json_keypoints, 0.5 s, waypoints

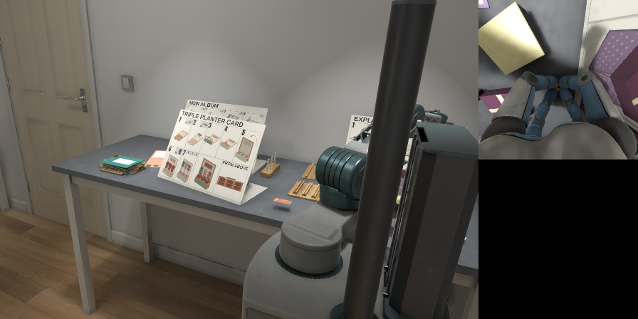R -239 -614 19, 0 0 -100, -73 -69 0, 12, tips 0 -15 157, 16 0 157, 0 16 157, -15 0 158. Base. Camera -43 692 557, 36 -87 -33, -92 -39 3
{"arm": {"points": [-238.4, -614.4, 138.7, -227.2, -603.3, 18.7, -250.8, -625.7, 18.8], "thumb": [0.0, -15.3, 156.9], "index": [16.2, 0.0, 157.1], "middle": [0.0, 16.2, 157.3], "ring": [-15.3, 0.0, 157.6]}, "base": [0.0, 0.0, 0.000]}

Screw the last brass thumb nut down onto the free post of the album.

{"arm": {"points": [-217.8, -558.4, 263.8, -210.2, -551.8, 143.8, -224.8, -565.5, 143.8], "thumb": [0.0, -10.6, 154.5], "index": [8.7, 0.0, 153.3], "middle": [0.0, 8.5, 153.5], "ring": [-7.5, 0.0, 153.8]}, "base": [-0.2, 0.0, 0.000]}
